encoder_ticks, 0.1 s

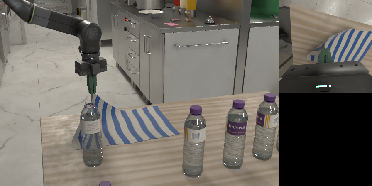R joints 36 34 76 0 69 82, 445 -356 148, 0 1 -100, 89 -46 0, 2. Torso joints 343. Camera -544 -1106 608, 82 45 -36, 48 -88 -1
2454,2438,2918,2052,2836,2976,2,343

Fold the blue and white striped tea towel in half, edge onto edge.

2465,2496,2793,2044,2904,2956,0,343
